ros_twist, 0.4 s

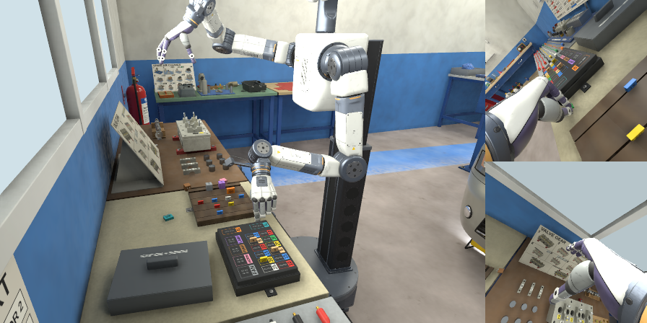R 596 -64 1261, 0 0 -100, 100 0 0, 96, tips 15 -12 123, 21 106 124, 4 106 125, -13 107 122, -28 104 102. L 385 368 818, 3 20 -98, -15 -97 -20, 0, tips 15 -40 125, 17 -51 126, 6 -44 69, -10 -41 61, -21 -40 56. Base. Camera 579 1133 1352, -17 -90 -39, -98 19 0

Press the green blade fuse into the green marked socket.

right_twist: {linear: {x: 0.000, y: 0.000, z: 0.000}, angular: {x: 0.00, y: 0.00, z: 0.00}}
right_gripper: {position: 0.096}
right_thumb: {thumb_x: 0.000, thumb_y: 0.000, thumb_z: 0.000}
right_index: {index_x: 0.000, index_y: 0.000, index_z: 0.000}
right_middle: {middle_x: 0.000, middle_y: 0.000, middle_z: 0.000}
right_ring: {ring_x: 0.000, ring_y: 0.000, ring_z: 0.000}
right_little: {little_x: 0.000, little_y: 0.000, little_z: 0.000}
left_twist: {linear: {x: -0.029, y: -0.010, z: -0.004}, angular: {x: -0.22, y: 0.10, z: -1.09}}
left_gripper: {position: 0.000}
left_thumb: {thumb_x: 0.002, thumb_y: -0.015, thumb_z: -0.005}
left_index: {index_x: 0.001, index_y: 0.015, index_z: -0.005}
left_middle: {middle_x: 0.000, middle_y: 0.000, middle_z: -0.004}
left_ring: {ring_x: 0.000, ring_y: 0.001, ring_z: -0.006}
left_little: {little_x: 0.002, little_y: -0.002, little_z: -0.001}
cmd_vel: {linear: {x: 0.000, y: 0.000}, angular: {z: 0.000}}
